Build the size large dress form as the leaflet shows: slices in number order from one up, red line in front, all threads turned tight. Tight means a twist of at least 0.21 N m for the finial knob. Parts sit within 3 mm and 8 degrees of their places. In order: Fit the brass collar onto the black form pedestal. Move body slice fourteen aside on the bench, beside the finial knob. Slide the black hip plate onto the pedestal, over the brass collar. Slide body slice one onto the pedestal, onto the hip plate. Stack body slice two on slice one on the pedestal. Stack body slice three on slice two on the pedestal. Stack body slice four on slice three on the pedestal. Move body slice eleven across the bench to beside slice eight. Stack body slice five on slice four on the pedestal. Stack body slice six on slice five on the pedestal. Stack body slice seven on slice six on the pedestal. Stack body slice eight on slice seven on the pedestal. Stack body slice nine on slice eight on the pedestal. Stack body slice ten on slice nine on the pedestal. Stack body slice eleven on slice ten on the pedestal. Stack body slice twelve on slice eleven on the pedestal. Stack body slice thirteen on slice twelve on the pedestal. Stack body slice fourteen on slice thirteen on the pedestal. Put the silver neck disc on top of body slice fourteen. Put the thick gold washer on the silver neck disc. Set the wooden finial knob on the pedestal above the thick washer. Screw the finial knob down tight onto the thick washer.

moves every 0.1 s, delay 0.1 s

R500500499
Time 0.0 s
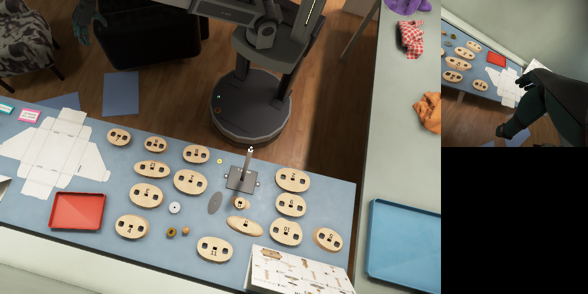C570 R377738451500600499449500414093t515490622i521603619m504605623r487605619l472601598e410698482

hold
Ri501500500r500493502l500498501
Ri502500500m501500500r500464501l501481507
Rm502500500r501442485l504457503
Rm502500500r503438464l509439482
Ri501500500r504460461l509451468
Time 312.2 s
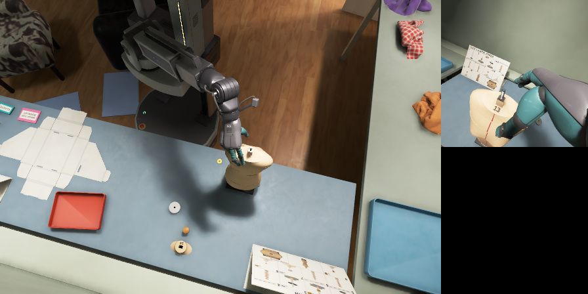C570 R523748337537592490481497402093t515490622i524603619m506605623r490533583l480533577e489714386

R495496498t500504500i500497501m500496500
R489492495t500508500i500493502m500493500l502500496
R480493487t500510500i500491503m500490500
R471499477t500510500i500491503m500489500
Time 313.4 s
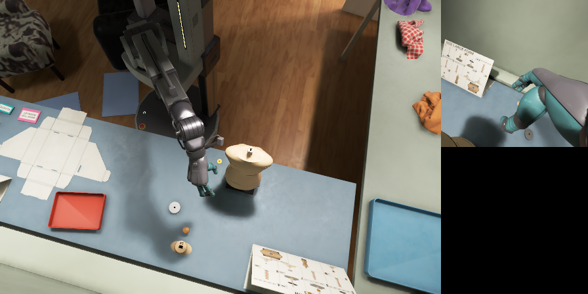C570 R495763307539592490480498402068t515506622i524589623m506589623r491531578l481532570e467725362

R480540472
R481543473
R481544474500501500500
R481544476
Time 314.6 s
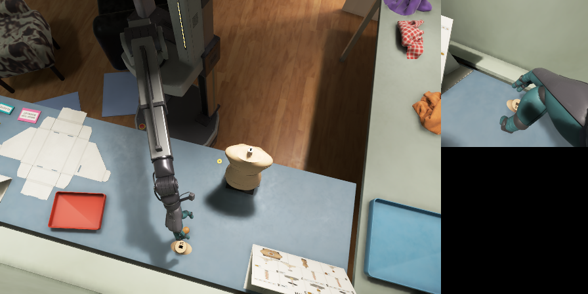C570 R469818273540591490478499402068t515506622i524589623m506590623r491531578l482532570e446770332

R473538474500501500500
R473537474500501500500
R476537476
R480535479500501500500
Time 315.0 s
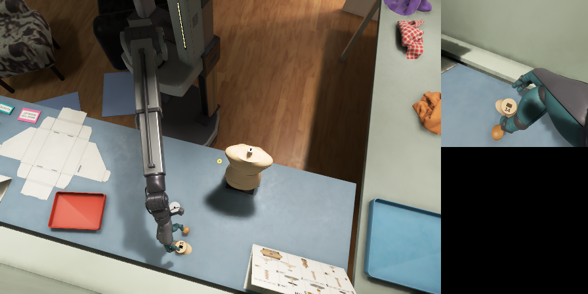C570 R458834262541591490477500403068t515506622i524589623m506590623r491531578l482532570e437785321

R486530485
R493523492
R497514496
R499507499
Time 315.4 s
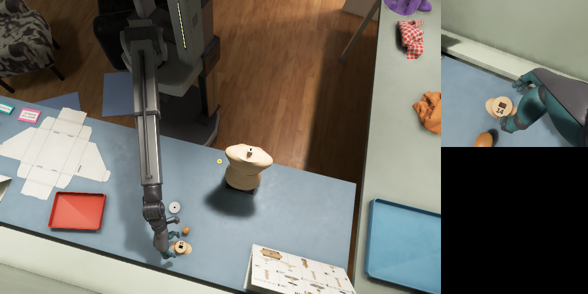C570 R453846256541591490476500403068t515506622i524589623m506590623r491531578l482532570e432796314

hold
hold
hold
R501505499
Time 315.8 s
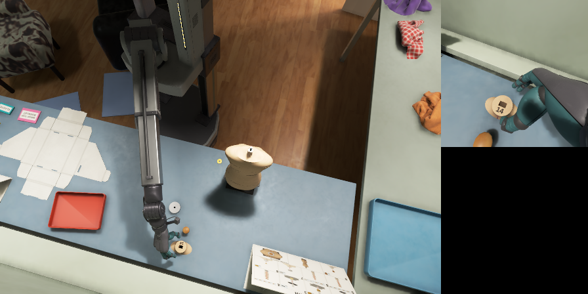C570 R453847256541591490476500403068t515506622i524589623m506590623r491531578l482532570e432798313

R503511499
R505515499500499499500
R506516499
R506515499
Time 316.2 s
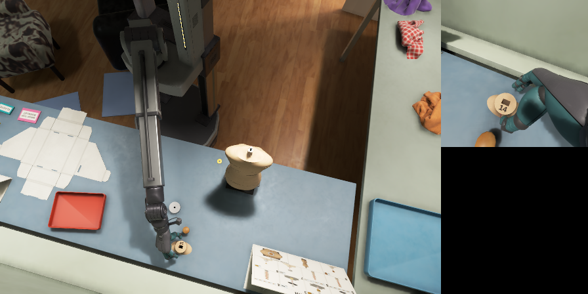C570 R455852256542590490477500403068t515506622i524589623m506590623r491531578l482532570e433802313

R505511499
R503509499
R502508499
R501505500
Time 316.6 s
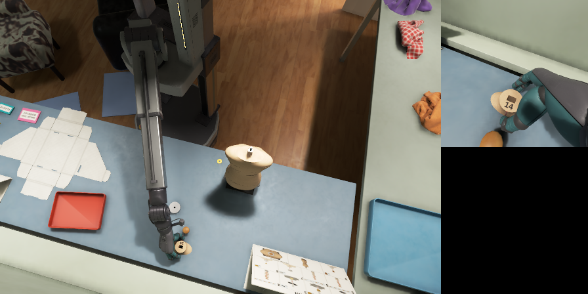C570 R457857255542590490477500403068t515506622i524589623m506590623r491531578l482532570e435806312

R500501500
hold
Rt500502500i500495501m500498500
Rt500506500i500492501m500495500
Rt500509500i500489500m500492500
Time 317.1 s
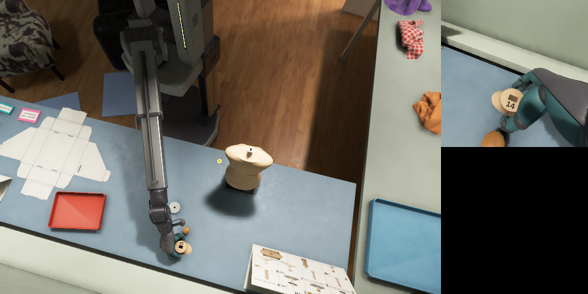C570 R458858255542590490477500403066t515507622i524587623m506589623r491531578l482532570e436808312

Rt500511500i500491500m500490500
Ri500493500m500489500
Rt500495500i500502500m500495500
Rt501509498i499496499m500494498r500500498l501500499
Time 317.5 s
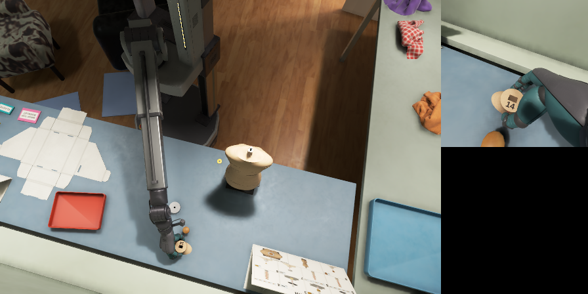C570 R458858255542590490477500403052t515513623i524578623m506580624r491531578l482532570e436808312

Rt502526494i498489499m500488497r500499496l502499497
Rt503538489i498482497m499484495l502499496
Rt502535490m499483495r500499496l502499496
Rt502537488i498478496m499478494r500499496l502499496
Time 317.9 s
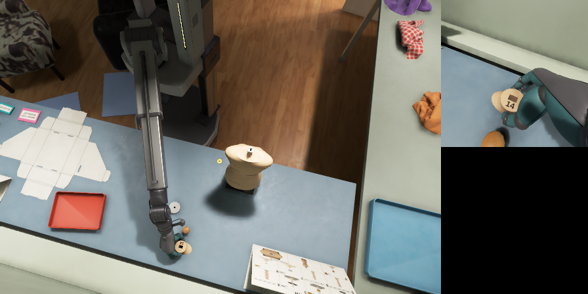C570 R458858255542590490477500403049t516515622i523578623m506580623r492530575l483531567e436808312

Rr500499496l501499496
Rr500499496l501499496
Ri499479496r500499496l501500497
Rt502537487r500499496l501500497
Rr500499496
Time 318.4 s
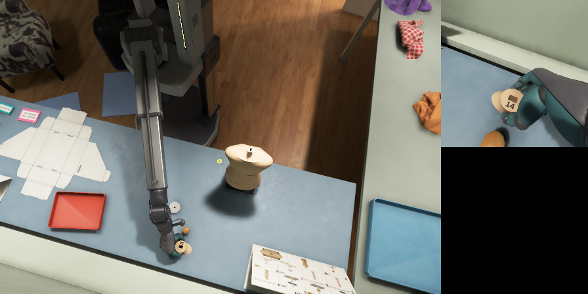C570 R458858255542590490477500403049t516514622i524577623m506579623r492529570l484530561e436808312

R499501501
Rr500500496l500501499
hold
hold
R499496500r500500497l500501499
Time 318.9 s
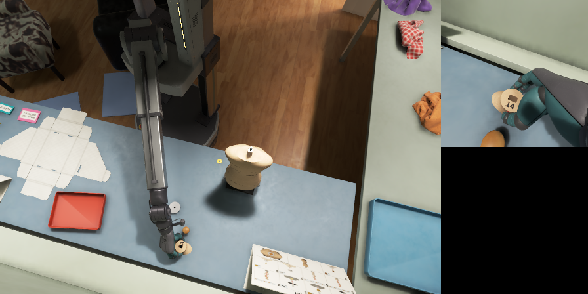C570 R458858255542590490477500403049t516515622i525577623m506579623r492528566l483530558e436808312

R499491500
R499484500
R500477501
R504467506
